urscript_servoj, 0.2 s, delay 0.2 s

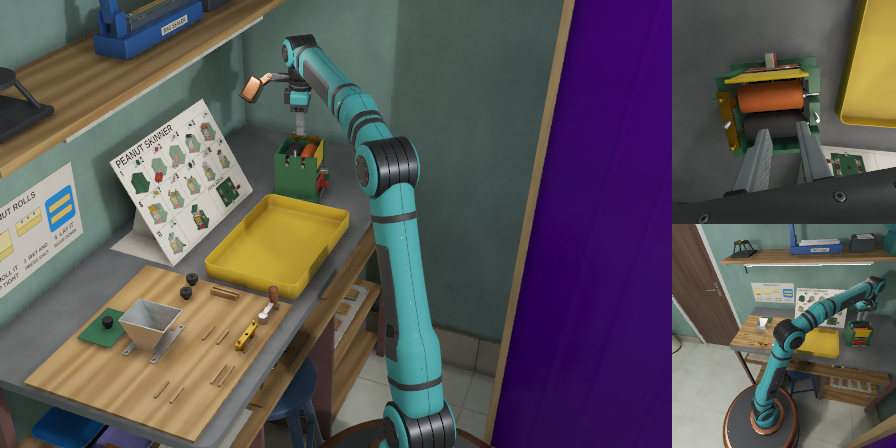R joints -25 20 68 0 92 -64, 784 332 205, 1 0 -100, -100 2 -1, 26. Base. Camera -1182 163 1146, 84 3 -54, 5 -100 2
servoj([-0.4316, 0.3458, 1.1796, -0.0051, 1.6073, -1.1182])
rq_move(194)
set_base([0.000, 0.000, 0.0000])

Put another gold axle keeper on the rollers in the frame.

servoj([-0.5427, 0.1205, 1.5296, -0.0007, 1.4831, -1.2782])
rq_move(171)
set_base([0.000, 0.000, -0.0002])
